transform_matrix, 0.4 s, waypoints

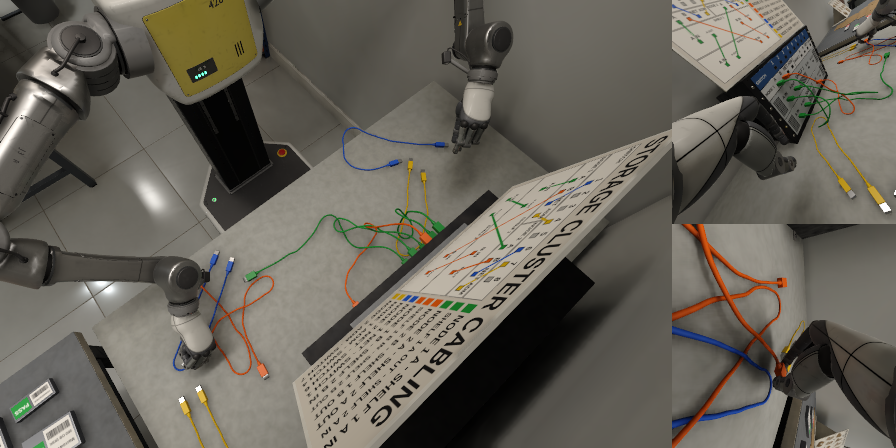R 583 -486 31, 9 -70 -71, 99 12 0, 3, tips 16 37 134, 18 65 136, 7 47 74, -11 43 66. L 623 347 193, 14 -21 -97, -66 71 -25, 11, tips 15 -31 134, 16 -70 135, 7 -47 80, -11 -43 71. Base. Camera 830 -220 941, -29 24 -93, 65 76 -1
right matrix: -0.089 0.992 0.087 0.583 0.702 0.124 -0.702 -0.486 -0.707 -0.001 -0.707 0.031; gripper: 0.003; thumb: 0.016 0.037 0.134; index: 0.018 0.065 0.136; middle: 0.007 0.047 0.074; ring: -0.011 0.043 0.066
left matrix: -0.738 -0.661 0.135 0.623 -0.674 0.709 -0.209 0.347 0.042 -0.246 -0.968 0.193; gripper: 0.011; thumb: 0.015 -0.031 0.134; index: 0.016 -0.070 0.135; middle: 0.007 -0.047 0.080; ring: -0.011 -0.043 0.071
base: 0.000 0.000 0.000

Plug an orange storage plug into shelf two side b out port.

right matrix: -0.088 0.992 0.086 0.583 0.702 0.123 -0.702 -0.485 -0.707 -0.001 -0.707 0.037; gripper: 0.000; thumb: 0.017 0.048 0.131; index: 0.019 0.051 0.132; middle: 0.007 0.047 0.069; ring: -0.011 0.045 0.062
left matrix: -0.738 -0.662 0.135 0.623 -0.674 0.708 -0.210 0.348 0.043 -0.246 -0.968 0.192; gripper: 0.012; index: 0.016 -0.070 0.136; middle: 0.007 -0.047 0.079
